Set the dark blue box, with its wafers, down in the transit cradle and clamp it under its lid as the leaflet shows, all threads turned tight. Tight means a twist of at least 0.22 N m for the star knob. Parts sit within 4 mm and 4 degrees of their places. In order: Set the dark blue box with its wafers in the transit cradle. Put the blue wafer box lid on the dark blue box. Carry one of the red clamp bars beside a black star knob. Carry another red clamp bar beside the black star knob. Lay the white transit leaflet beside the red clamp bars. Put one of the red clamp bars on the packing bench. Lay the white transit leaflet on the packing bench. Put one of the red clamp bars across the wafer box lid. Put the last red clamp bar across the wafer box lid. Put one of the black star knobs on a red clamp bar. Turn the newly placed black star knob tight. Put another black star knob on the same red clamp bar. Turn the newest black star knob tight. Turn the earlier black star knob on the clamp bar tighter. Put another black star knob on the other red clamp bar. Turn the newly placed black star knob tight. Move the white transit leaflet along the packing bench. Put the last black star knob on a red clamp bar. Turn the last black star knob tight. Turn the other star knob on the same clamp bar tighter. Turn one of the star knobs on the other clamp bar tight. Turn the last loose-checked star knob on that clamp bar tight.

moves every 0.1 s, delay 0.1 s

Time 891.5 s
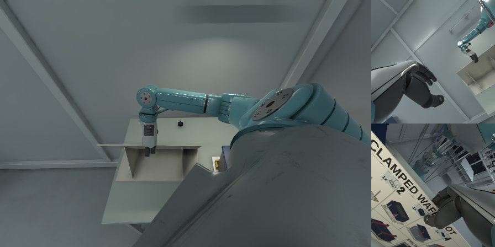C548 R464637340483596524501524403022t515528624i521565625m504566625e537583338 L403594209497576564510564424040t515480624i522426625m504426625e465596132 E446549

Rt500502500i500497500m500496500
Rt499501501i500497501
Rt499499502m500497501
Rt499502501i500496500m500495500
Rt500504500i500494500m500495500
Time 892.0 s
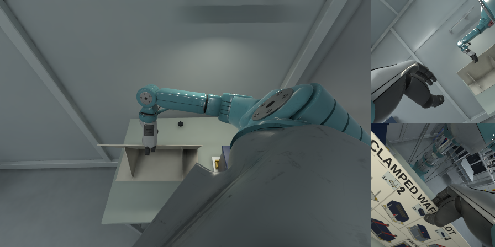C548 R464637340483596524501524403014t515532624i521560626m504562625e537583339 L403594209497576564510564424040t515480624i522426625m504426625e465596133 E446549

Rt500505500i500494500m500495500
Rt500505500i500495500m500495500
Rt500505500i500494500m500495500
Rt500505500m500495500
Rt500505498i500496498m500498499
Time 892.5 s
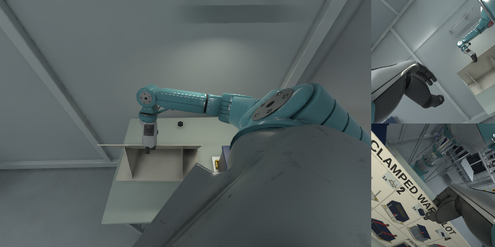C548 R464636340483596524501524403001t515538625i521553626m504555626e537583339 L403594209497576564510564424040t515480624i522426625m504426625e465596133 E446549

Rt502517493i499488494m500496497
Rt503527487i498482491m501492495
Rt504529486i498480490m501491495
Rm501490495
hold
